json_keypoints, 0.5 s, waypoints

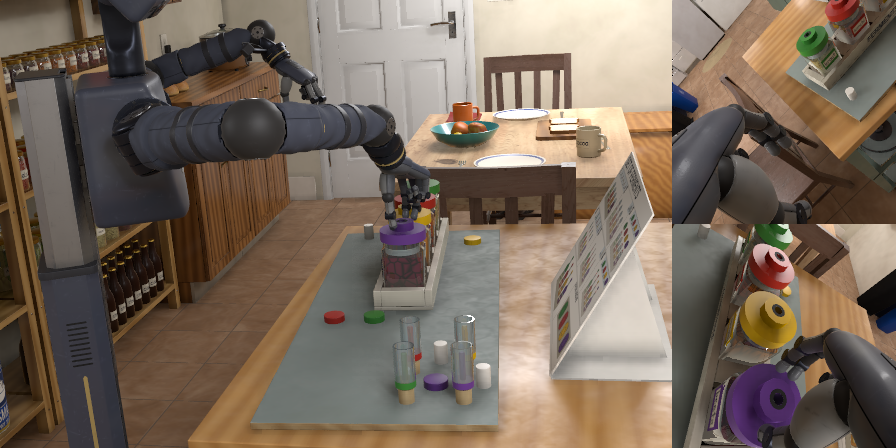R 510 -239 176, 0 -1 -100, 70 71 0, 54, tips 15 12 124, 24 81 125, 6 81 126, -10 40 66, -22 39 60. L 461 411 285, 1 0 -100, -76 64 -1, 56, tips 16 -11 124, 23 -82 126, 6 -82 125, -10 -40 66, -21 -39 59. Base. Camera 29 -1897 669, 20 94 -28, 97 -23 -8
{"right": {"points": [510.1, -238.8, 295.9, 484.3, -265.8, 176.1, 536.2, -213.0, 175.8], "thumb": [14.7, 12.2, 124.4], "index": [23.7, 81.1, 125.3], "middle": [5.8, 81.4, 125.6], "ring": [-10.2, 40.1, 65.8], "little": [-21.6, 38.7, 59.6]}, "left": {"points": [460.2, 411.1, 405.3, 432.3, 435.6, 285.1, 490.2, 386.8, 285.6], "thumb": [15.6, -11.3, 124.4], "index": [23.3, -81.9, 125.5], "middle": [6.2, -82.1, 125.4], "ring": [-9.7, -40.3, 66.3], "little": [-21.0, -39.1, 59.3]}, "base": [0.0, 0.0, 0.000]}

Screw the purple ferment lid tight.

{"right": {"points": [510.2, -239.5, 295.1, 515.2, -277.1, 175.3, 506.2, -203.3, 174.9], "thumb": [15.2, 11.8, 124.4], "index": [23.7, 80.9, 125.3], "middle": [5.8, 81.3, 125.6], "ring": [-10.3, 40.1, 65.5], "little": [-21.4, 38.6, 59.6]}, "left": {"points": [460.4, 410.9, 405.0, 432.5, 435.4, 284.7, 490.3, 386.7, 285.2], "thumb": [16.1, -11.3, 124.3], "index": [22.9, -81.9, 125.5], "middle": [6.3, -82.0, 125.3], "ring": [-9.8, -40.4, 65.8], "little": [-20.8, -39.1, 59.4]}}
